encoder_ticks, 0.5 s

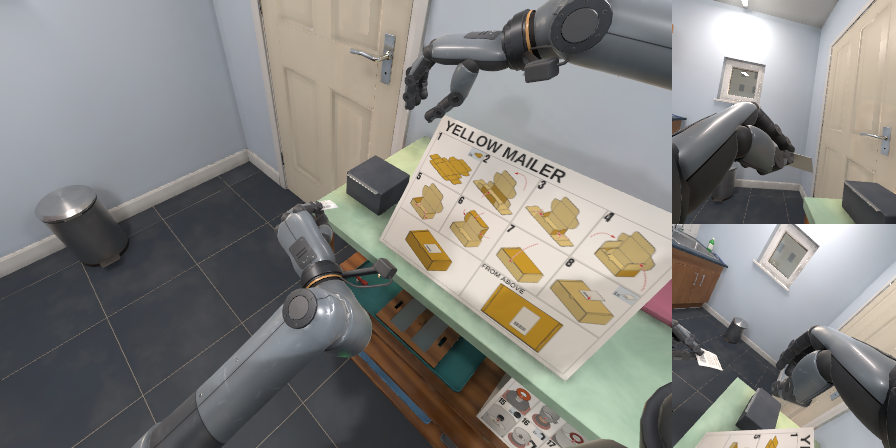R joints 64 104 -49 122 115 -37 -4, 570 -236 1157, 25 22 -94, 72 60 33, 18, tips 17 30 123, 25 64 125, 6 64 125, -14 64 121. L joints 15 12 -52 122 117 76 -75, 532 -54 996, 87 -29 -40, -49 -64 -59, 0, tips 16 -39 123, 24 -49 124, 6 -44 65, -13 -42 58. Torso joints 641. Base. Camera 130 -13 1395, 67 -13 -73, -19 -98 0
2777,3227,1488,3436,3353,1631,2003,18,17,30,123,25,64,125,6,64,125,-14,64,121,2218,2184,1459,3436,3384,2908,1191,0,16,-39,123,24,-49,124,6,-44,65,-13,-42,58,641,0,0,2048

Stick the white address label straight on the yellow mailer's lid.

2776,3223,1487,3433,3348,1632,2004,17,17,30,124,25,64,124,6,64,124,-14,64,121,2219,2179,1460,3431,3381,2912,1190,0,20,-46,122,24,-43,122,6,-44,66,-14,-42,58,641,-127,-16,2219
